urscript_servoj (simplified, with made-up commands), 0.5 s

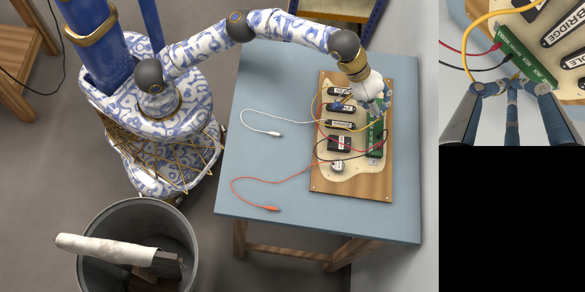R joints 125 -62 80 55 79 76 -133, 704 244 108, 61 8 -79, -50 81 -31, 3, tips 0 -11 145, 7 4 145, -8 6 146. Torso joints 300. Base. Camera 707 -436 1163, -26 29 -92, 80 60 -3
servoj([2.1737, -1.0734, 1.3972, 0.9613, 1.3835, 1.3278, -2.3202])
rq_move(249)
set_thumb([0.000, -0.011, 0.145])
set_index([0.007, 0.004, 0.145])
set_middle([-0.008, 0.006, 0.146])
set_torso([0.300])
set_base([0.000, 0.000, 0.0000])

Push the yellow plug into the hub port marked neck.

servoj([2.1812, -1.0918, 1.4142, 0.9663, 1.3944, 1.3062, -2.3429])
rq_move(253)
set_thumb([0.000, -0.010, 0.145])
set_index([0.007, 0.004, 0.144])
set_middle([-0.006, 0.004, 0.145])
set_base([0.000, 0.000, -0.0004])
